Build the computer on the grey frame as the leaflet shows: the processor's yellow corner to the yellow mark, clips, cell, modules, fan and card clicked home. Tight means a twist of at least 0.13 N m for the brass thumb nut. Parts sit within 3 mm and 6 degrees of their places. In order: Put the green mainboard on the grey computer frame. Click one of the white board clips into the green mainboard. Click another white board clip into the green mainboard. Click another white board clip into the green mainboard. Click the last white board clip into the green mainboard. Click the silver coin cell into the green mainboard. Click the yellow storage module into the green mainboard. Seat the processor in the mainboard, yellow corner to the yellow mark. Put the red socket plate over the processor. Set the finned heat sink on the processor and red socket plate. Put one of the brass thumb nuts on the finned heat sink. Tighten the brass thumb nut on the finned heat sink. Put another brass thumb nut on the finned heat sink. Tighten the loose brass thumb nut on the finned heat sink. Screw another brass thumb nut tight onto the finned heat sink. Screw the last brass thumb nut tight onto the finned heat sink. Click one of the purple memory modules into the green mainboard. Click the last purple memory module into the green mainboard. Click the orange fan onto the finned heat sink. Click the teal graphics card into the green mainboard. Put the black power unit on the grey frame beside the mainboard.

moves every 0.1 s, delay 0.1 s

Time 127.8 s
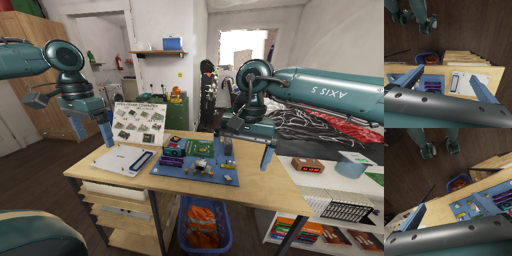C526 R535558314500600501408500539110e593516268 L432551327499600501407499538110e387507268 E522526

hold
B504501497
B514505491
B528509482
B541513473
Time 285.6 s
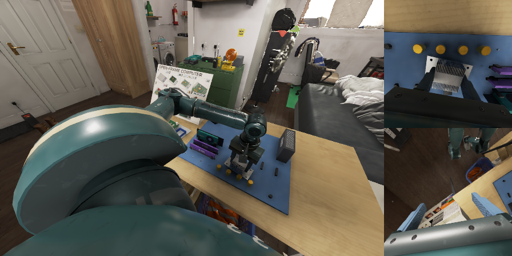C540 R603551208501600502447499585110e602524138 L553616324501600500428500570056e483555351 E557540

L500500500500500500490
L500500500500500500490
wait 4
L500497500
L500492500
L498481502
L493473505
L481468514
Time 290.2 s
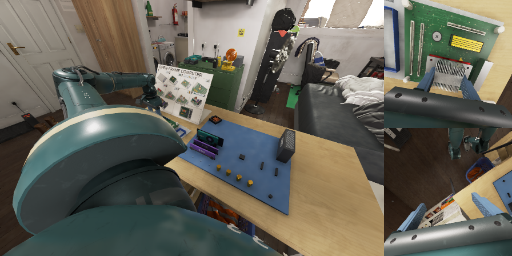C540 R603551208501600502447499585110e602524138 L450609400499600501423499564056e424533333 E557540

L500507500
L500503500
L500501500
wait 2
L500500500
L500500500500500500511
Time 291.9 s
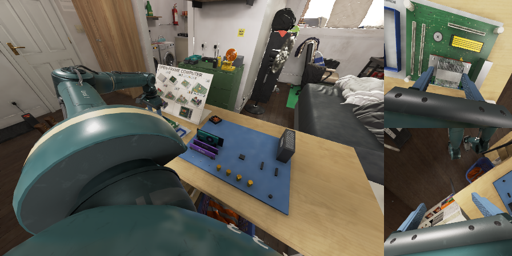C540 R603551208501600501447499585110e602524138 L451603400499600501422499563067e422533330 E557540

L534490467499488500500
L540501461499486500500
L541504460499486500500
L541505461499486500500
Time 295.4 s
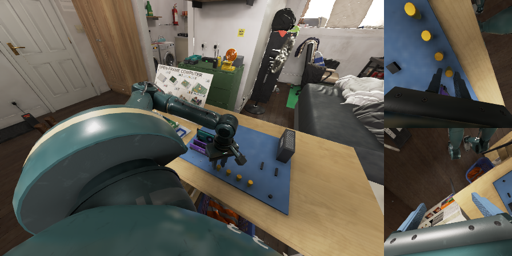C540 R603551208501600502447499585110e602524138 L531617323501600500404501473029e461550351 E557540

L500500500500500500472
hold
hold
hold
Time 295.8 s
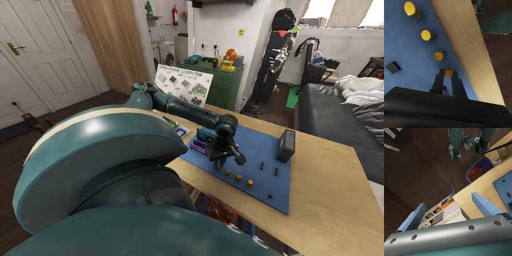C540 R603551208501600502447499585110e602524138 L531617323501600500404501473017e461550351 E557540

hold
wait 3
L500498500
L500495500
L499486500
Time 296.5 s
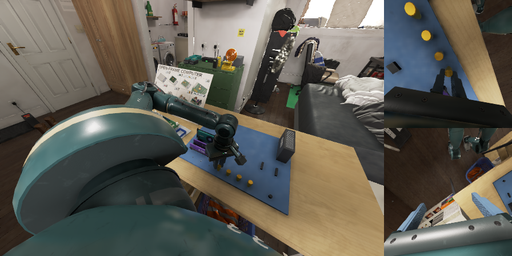C540 R603551208501600502447499585110e602524138 L531616323501600500404501473017e461549351 E557540

L496478503500498500500
L483476515500492500500
L468479527500487501500
L460483533499483500500
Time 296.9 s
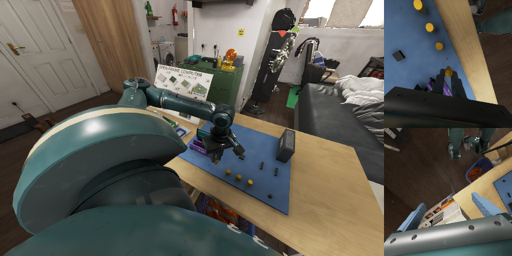C540 R603551208501600502447499585110e602524138 L526607327501600500406501465017e456546350 E557540

L458488534499482500500
L458491535500482501500
L458492536500482501500
L458493536500481500500
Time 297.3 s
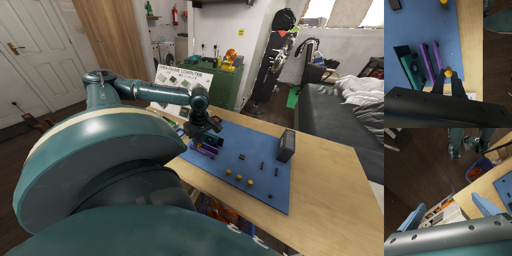C540 R603551208501600502447499585110e602524138 L507602343501600500419500442017e435537341 E557540

L457494536500481500500e469488474
L457494536501482500500e475493476
L458494535501482500500
L457494536500481501500
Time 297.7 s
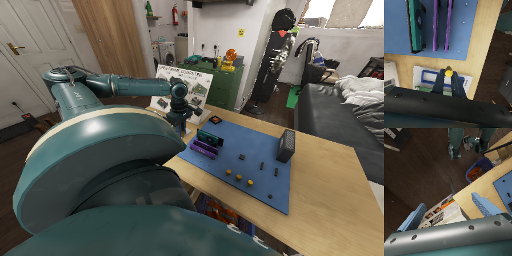C540 R603551208501600502447499585110e602524138 L489599358501600501438501422017e421532330 E557540

L457494536500481501500
L458494536500482500500
L458494536500481500500
L457494536501481501500e497500496
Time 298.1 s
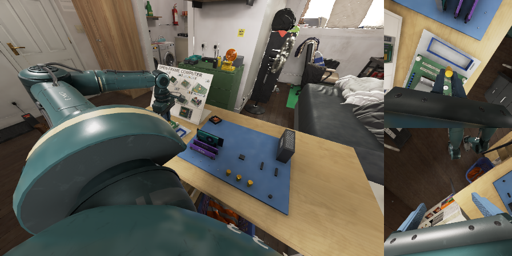C540 R603551208501600502447499585110e602524138 L470597374501600500463500407017e416530324 E557540

L458494536501482501500e499502499
L457495537500482500500e502503503
L457497537500482500500e506503508
L458499537501481501500e509503511
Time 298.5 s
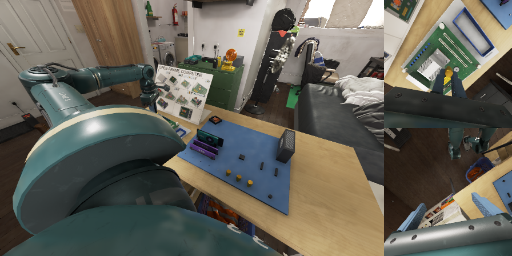C540 R603551208501600502447499585110e602524138 L449594392500600500493500400017e417530325 E557540

L460502535501482501500e511507513
L472514525501488501500e511506513
L485526514501494501500
L495526506501497501500
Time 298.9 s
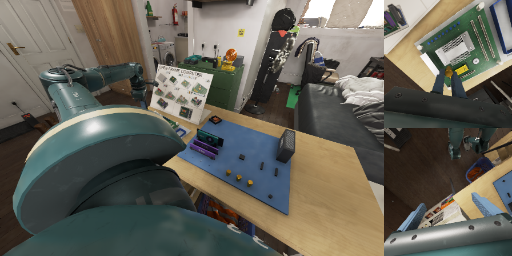C540 R603551208501600502447499585110e602524138 L436600403499600501512501401017e421533330 E557540

L499517502
L501508500
hold
hold
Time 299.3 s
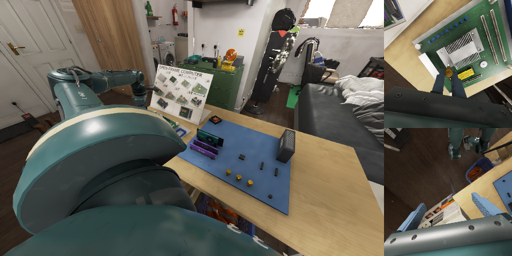C540 R603551208501600502447499585110e602524138 L436605403499600501513501401017e422533331 E557540

L500500500
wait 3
L500504500
L499508500
L499510500
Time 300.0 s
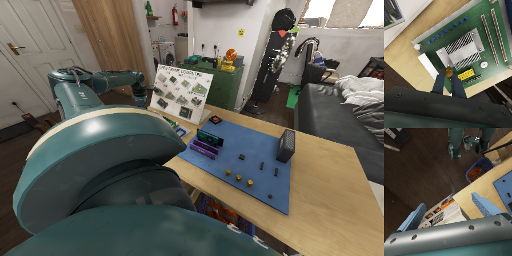C540 R603551208501600502447499585110e602524138 L436606403499600501513501401017e422533331 E557540

L500508500500501500500
L500505500500508500500
L500502501500516500500
L500501501500519500500
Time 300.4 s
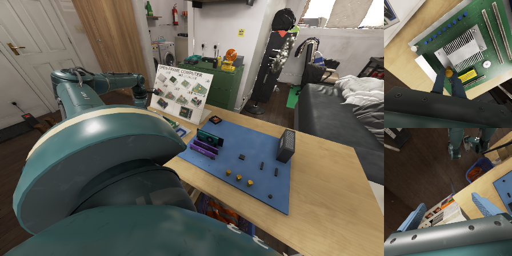C540 R603551208501600502447499585110e602524138 L436609403499600501505501400017e423534331 E557540

L500501501500520500500
L500501501500520500500
L501501501500520500500
L501501501500520500500
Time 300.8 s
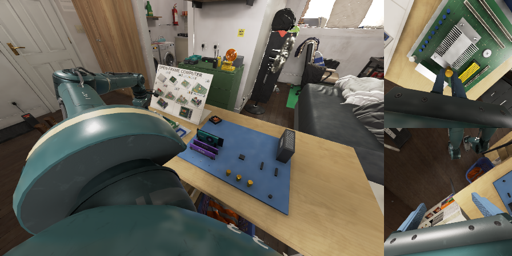C540 R603551208501600502447499585110e602524138 L436609404499600501476501403017e423534332 E557540

L501501501500520500500
L501501501500520500500
L501501501500520500500
L501501501500520500500
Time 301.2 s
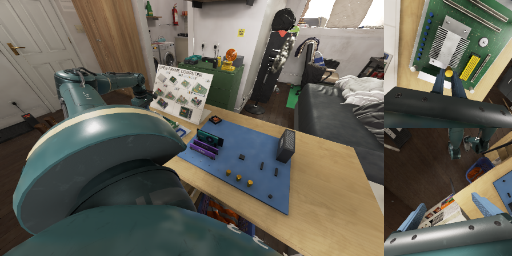C540 R603551208501600502447499585110e602524138 L436609405499600501446500416017e424534333 E557540

L501501501500519500500
L501501501500519500500
L501501501500520500500
L501501501500520500500
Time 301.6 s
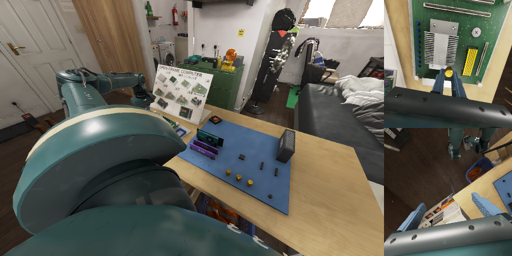C540 R603551208501600502447499585110e602524138 L436609405499600501426500432017e424534333 E557540

L501501501500520500500
L502501501501520500500
L502501501501520500500
L502501500500520500500
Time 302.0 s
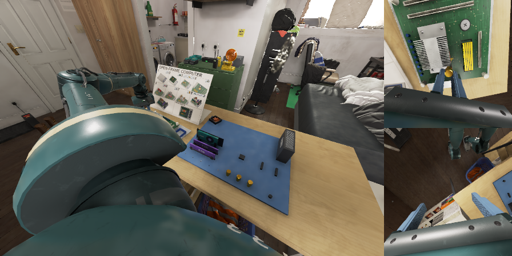C540 R603551208501600502447499585110e602524138 L437609405499600501408499460017e424535333 E557540

L501501500500518500500
L501501500500511500500
hold
L500501500500501500500
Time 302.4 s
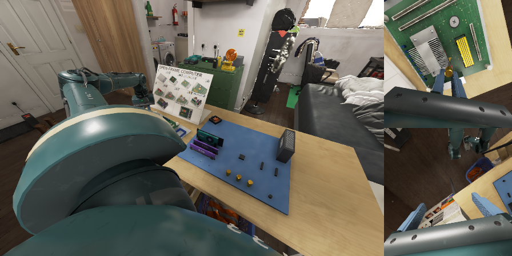C540 R603551208501600502447499585110e602524138 L437609405499600501403499476017e425535333 E557540

hold
hold
L500501500500500500510
L500500500500500500504
hold
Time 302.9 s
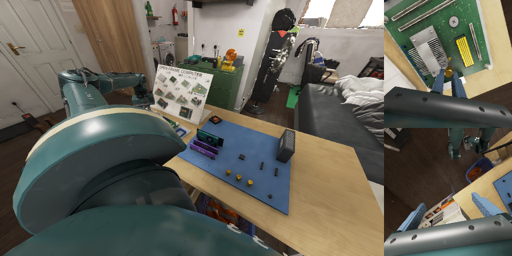C540 R603551208501600502447499585110e602524138 L437609405499600500403499477025e425535333 E557540

hold
L500500500500497500500
L500500500500482500500e498503498
L500500500500466500500
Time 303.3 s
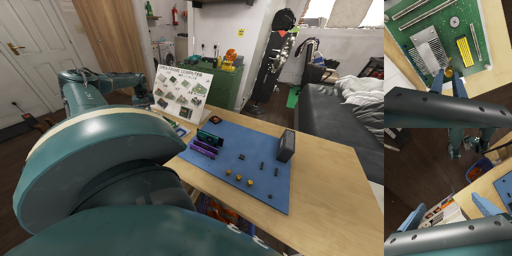C540 R603551208501600502447499585110e602524138 L437609405499600501406499466021e424535333 E557540

L500500500500458500500
L500500500500460500500
L496501497500475499500
L492502493500491499500
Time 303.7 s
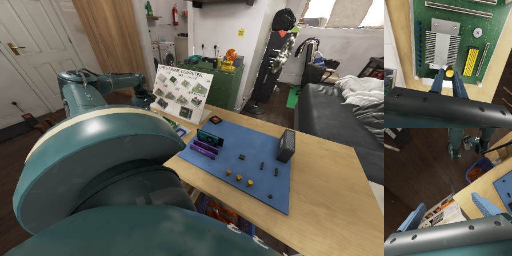C540 R603551208501600502447499585110e602524138 L436609405499600501435500424021e424535333 E557540

L497502489
L506501487
L510501495
L509501506
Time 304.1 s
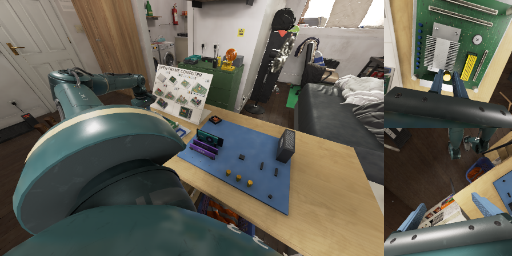C540 R603551208501600501447499585110e602524138 L438609402500600501436501423021e422534331 E557540

L502501514
L493500514
L489500505
L490500494
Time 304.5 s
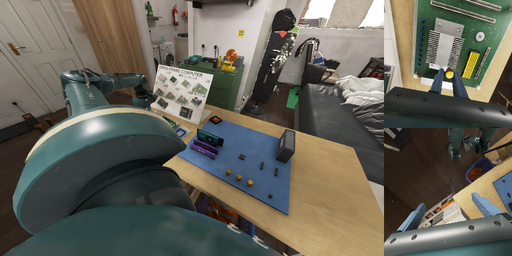C540 R603551208501600502447499585110e602524138 L437609406499600500436499423022e425535334 E557540

L498500486
L507500486
L510500495
L509500506
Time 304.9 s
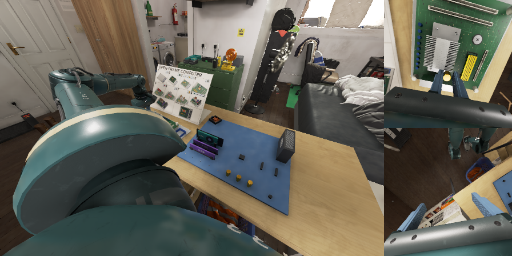C540 R603551208501600501447499585110e602524138 L438609402499600501436500423021e422534331 E557540

L502500513
L493500514
L489500505
L491500494
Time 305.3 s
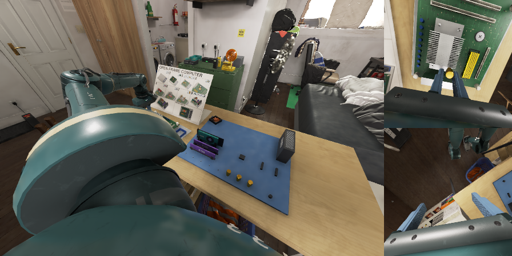C540 R603551208501600502447499585110e602524138 L436609406499600500436499423021e425535334 E557540

L498500486501500500500
L507500486
L511500495
L509499506
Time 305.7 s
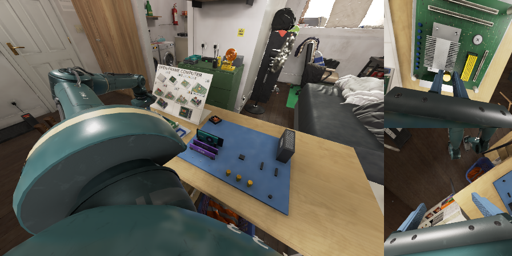C540 R603551208501600501447499585110e602524138 L438610402499600501436501423021e422533331 E557540

L502499514
L492500514
L489500505
L491500493e489499490
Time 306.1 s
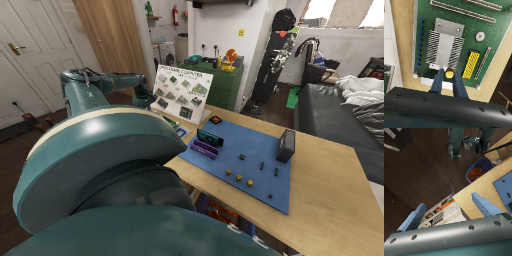C540 R603551208501600502447499585110e602524138 L436609406499600500436499423021e425535334 E557540

L498500486
L507500486
L510500495
L509500506
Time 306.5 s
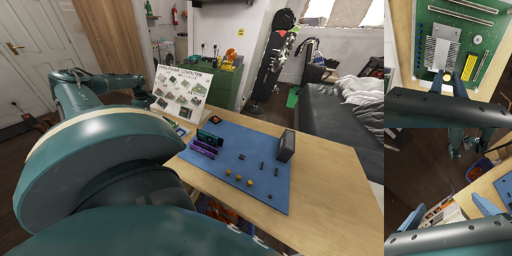C540 R603551208501600501447499585110e602524138 L438609402500600502436501423022e422534330 E557540

L502499513
L493500514
L489500505
L491500493
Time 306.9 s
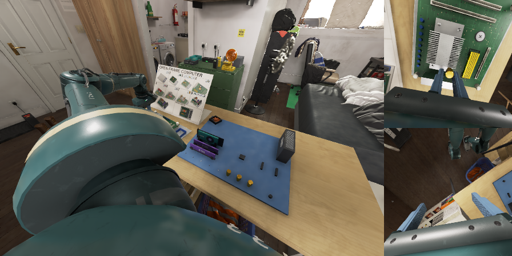C540 R603551208501600502447499585110e602524138 L436609406499600500436500423021e425535334 E557540

L498500486
L507500486
L510499495
L509499506
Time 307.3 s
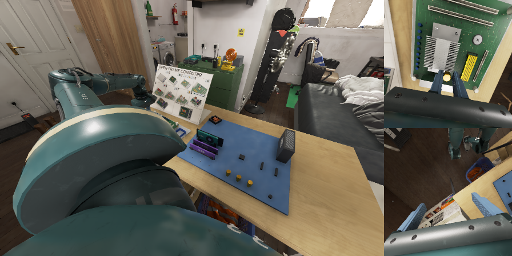C540 R603551208501600501447499585110e602524138 L438609402500600502436501423022e422534330 E557540

L502499514
L493500514
L489500505
L491500493
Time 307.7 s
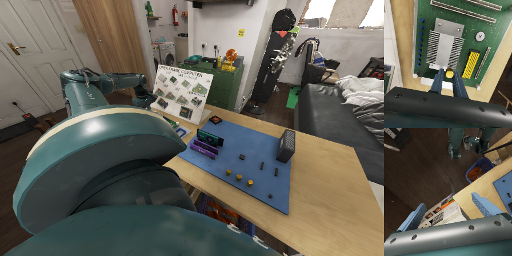C540 R603551208501600502447499585110e602524138 L436609406499600500436499423021e425535334 E557540

L498500486
L507500486
L510500495
L509500506
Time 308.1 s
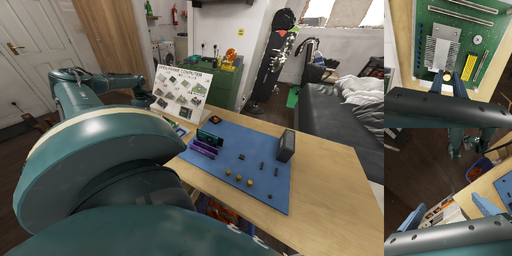C540 R603551208501600501447499585110e602524138 L438609402499600501436501423021e422533331 E557540

L502500513
L493500514
L489500505
L491500493
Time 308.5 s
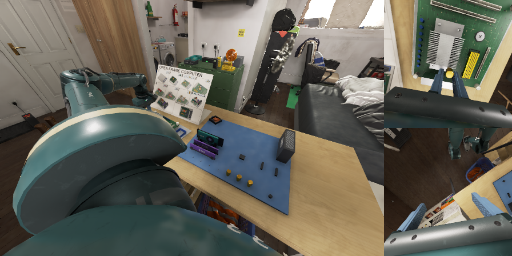C540 R603551208501600502447499585110e602524138 L436609406499600500436500423021e425535334 E557540

L498500486
L507500486
L510500495
L509500506
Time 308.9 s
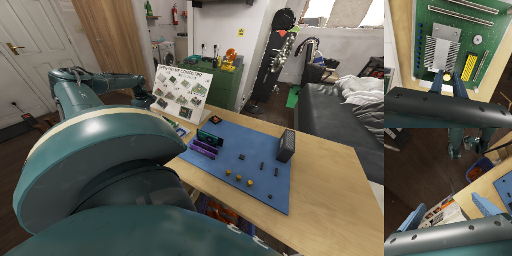C540 R603551208501600501447499585110e602524138 L438609402500600502436501423021e422533330 E557540

L502499514
L493500514
L489500505
L491500493e489500491
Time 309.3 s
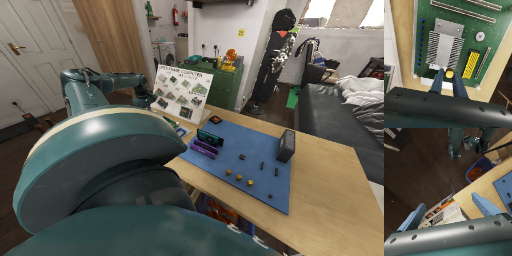C540 R603551208501600502447499585110e602524138 L436609406499600500436500423021e425534334 E557540

L498500486
L507500486
L510500495
L509500506
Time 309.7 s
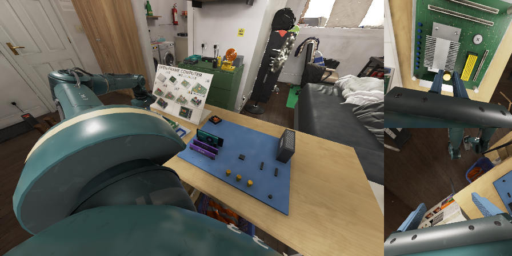C540 R603551208501600501447499585110e602524138 L438609402499600502436501423021e422534331 E557540

L502499513
L493500514
L489500506
L490500494
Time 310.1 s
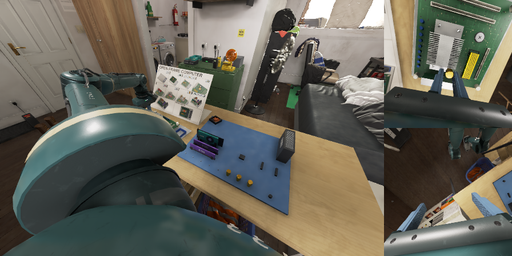C540 R603551208501600502447499585110e602524138 L436609406499600500436500423021e425535334 E557540

L497500486
L506500486
L511500494
L510500505
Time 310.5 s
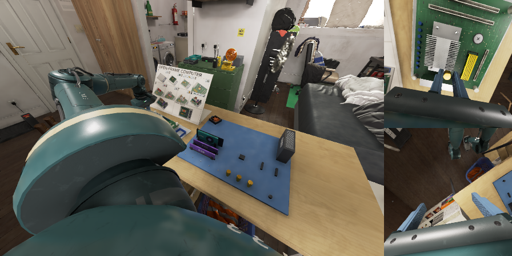C540 R603551208501600501447499585110e602524138 L438609402500600502436501423022e422534330 E557540

L503500513
L494500515
L495500513
L499500509
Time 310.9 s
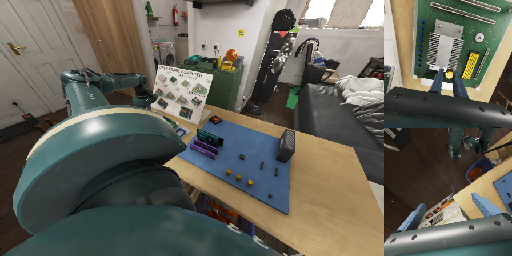C540 R603551208501600502447499585110e602524138 L437609406498600499436498423022e426535335 E557540

hold
hold
L497500498
L493500491
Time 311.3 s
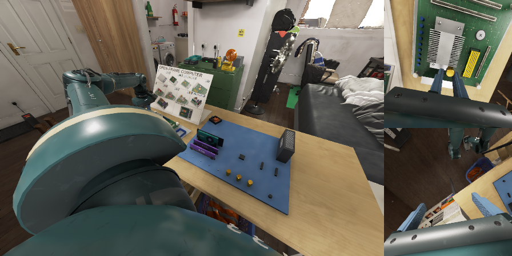C540 R603551208501600502447499585110e602524138 L436609406499600500436499423021e425535334 E557540

L499500486
L507500486
L511500494
L511500505
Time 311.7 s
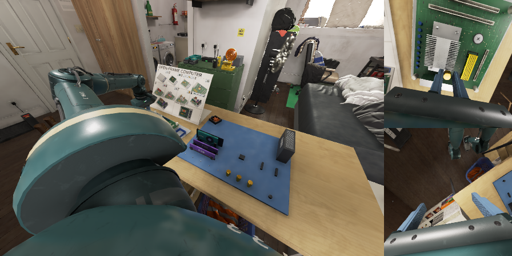C540 R603551208501600501447499585110e602524138 L438609402499600502436501423021e422533331 E557540

L502499513
L493500514
L493500505
L497500494501497499500
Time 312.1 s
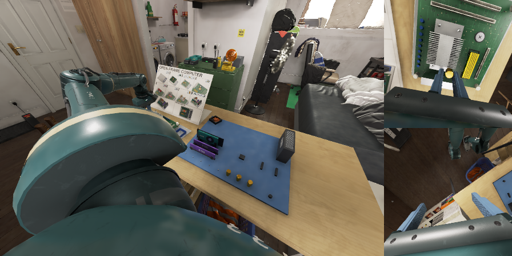C540 R603551208501600502447499585110e602524138 L437609405499600500436500423021e425535334 E557540

L498500492500477500500
L498500496500457500500
L498500498500447500500
L498500499500448500500e498502499
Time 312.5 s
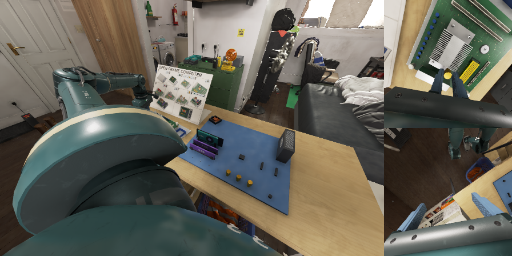C540 R603551208501600501447499585110e602524138 L436609403500600501483501401021e423533332 E557540

L498500500499467500500
L499500500500488500500
L500500500
L500500500500500500480
